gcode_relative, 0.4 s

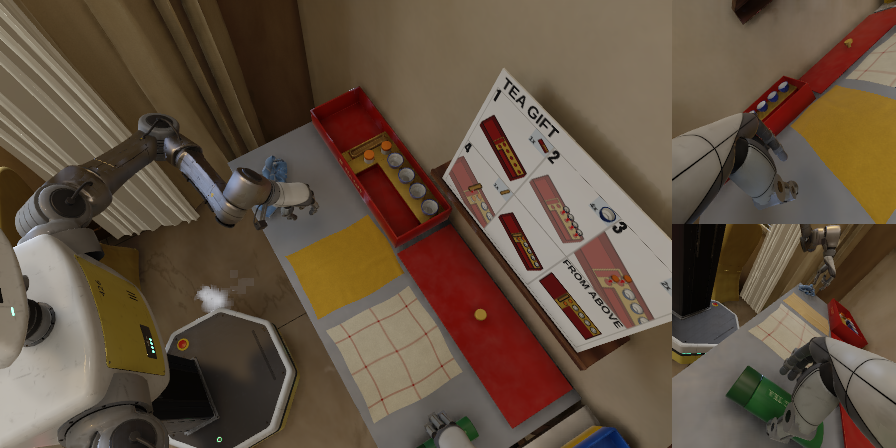R 564 -508 48, 0 0 -100, -1 100 0, 65, tips 12 10 134, 24 91 136, 6 91 135, -11 92 132. L 543 154 112, 0 0 -100, -99 17 0, 19, tips 15 -26 134, 16 -75 136, 7 -47 80, -10 -43 71. Base. Camera 448 -347 1169, 14 37 -92, 88 -48 -6

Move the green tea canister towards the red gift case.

T1 G91 G1 X0.5 Y-0.1 Z-15.3 A0.0 B0.0 C0.0 S61.7
T1 M100 (thumb) 0.6 1.6 0.1
T1 M100 (index) 0.0 -1.0 0.0
T1 M100 (middle) 0.9 -1.1 0.1
T2 G91 G1 X0.0 Y0.0 Z0.0 A0.0 B0.0 C0.0 S19.3
